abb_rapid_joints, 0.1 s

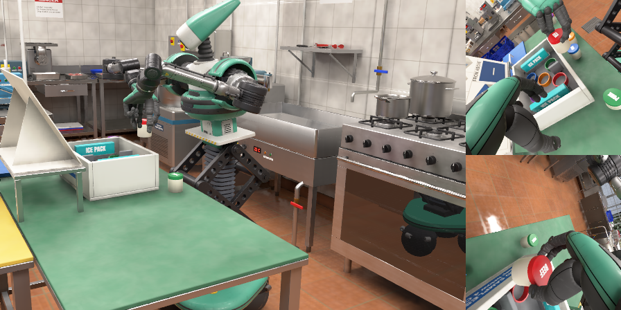R joints 101 24 -83 109 104 -58 -43, 371 118 220, 27 14 -95, -50 86 -2, 46, tips 15 15 125, 24 76 125, 6 75 125, -10 43 56, -22 42 51. L joints 89 71 -64 88 121 -93 -65, 470 328 246, -1 1 -100, -5 100 1, 70, tips 15 -4 125, 24 -89 126, 7 -89 126, -10 -41 66, -21 -39 60. Torso joints 236. Base. Camera 1091 1772 548, -54 -81 -24, -83 55 3
T_ROB_R: MoveAbsJ [100.5,24.1,-83.0,108.9,104.4,-58.3,-43.3], vmax, fine, tool0;
T_ROB_R: g_MoveTo 45.6;
T_ROB_R: Set_thumb [15.5,14.7,124.5];
T_ROB_R: Set_index [24.3,75.6,125.4];
T_ROB_R: Set_middle [6.3,75.0,125.3];
T_ROB_R: Set_ring [-10.1,43.2,55.9];
T_ROB_R: Set_little [-21.8,41.6,51.3];
T_ROB_L: MoveAbsJ [88.5,70.7,-63.9,87.7,120.5,-93.5,-64.9], vmax, fine, tool0;
T_ROB_L: g_MoveTo 69.9;
T_ROB_L: Set_thumb [14.8,-3.9,124.6];
T_ROB_L: Set_index [24.2,-88.7,126.0];
T_ROB_L: Set_middle [6.6,-88.7,125.7];
T_ROB_L: Set_ring [-9.8,-40.6,66.5];
T_ROB_L: Set_little [-21.0,-38.7,59.7];
Set_torso [235.8];
Set_base [0.0,0.0,0.0];

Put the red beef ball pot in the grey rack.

T_ROB_R: MoveAbsJ [101.3,17.4,-84.0,96.1,105.6,-61.3,-49.3], vmax, fine, tool0;
T_ROB_R: g_MoveTo 31.0;
T_ROB_R: Set_thumb [16.8,33.7,121.5];
T_ROB_R: Set_index [23.0,65.7,124.2];
T_ROB_R: Set_middle [6.2,65.8,123.1];
T_ROB_R: Set_ring [-10.2,43.5,55.7];
T_ROB_R: Set_little [-21.1,40.7,52.2];
T_ROB_L: MoveAbsJ [88.5,70.8,-63.9,87.7,120.6,-93.5,-64.9], vmax, fine, tool0;
T_ROB_L: g_MoveTo 69.5;
T_ROB_L: Set_thumb [14.9,-4.0,124.6];
T_ROB_L: Set_index [24.2,-88.9,126.0];
T_ROB_L: Set_middle [6.6,-89.4,125.6];
T_ROB_L: Set_little [-20.7,-38.6,59.7];
Set_base [0.0,0.1,0.0];
